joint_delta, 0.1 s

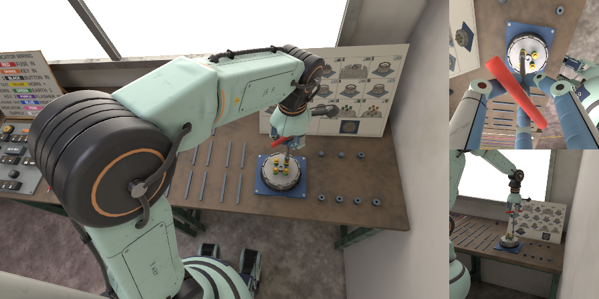R joints 33 8 106 6 58 166, 358 -231 224, 0 0 -100, -93 37 0, 5, tips 0 -12 146, 8 4 147, -9 4 147. Torso joints 236. Base. Camera 21 -212 810, 45 23 -87, 15 -97 -18

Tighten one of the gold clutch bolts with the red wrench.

R501501498500500329495t500512494i486492492m512492492 B500500500
